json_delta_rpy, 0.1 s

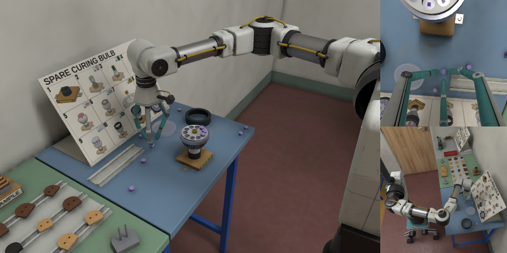R 645 -67 38, 0 0 -100, 40 92 0, 25, tips 0 -19 199, 16 9 200, -16 9 199. Base. Camera 100 528 644, 45 -69 -57, -83 -55 0

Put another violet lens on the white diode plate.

{"arm": {"position": {"x": 0.7, "y": -0.3, "z": -5.1}}}
